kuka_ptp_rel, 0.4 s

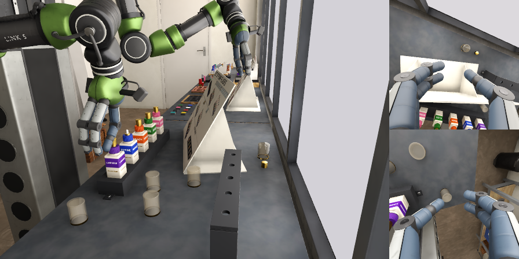R joints -9 -37 133 23 -98 105, 201 -198 182, -12 -30 -95, 1 -95 30, 33, tips 0 -26 145, 12 25 147, -12 25 146. L joints 19 0 118 48 -104 101, 487 259 283, 21 -4 -98, 26 -96 9, 34, tips 0 26 145, 12 -24 146, -12 -25 147. Torso joints 777. Base. Camera 484 -653 377, -18 93 -32, 98 18 -2

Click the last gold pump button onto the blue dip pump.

R: GRIP(34.0)
L: PTP_REL {A1 -12.76, A2 6.70, A3 -19.67, A4 -6.07, A5 2.82, A6 -12.41}
L: GRIP(34.1)
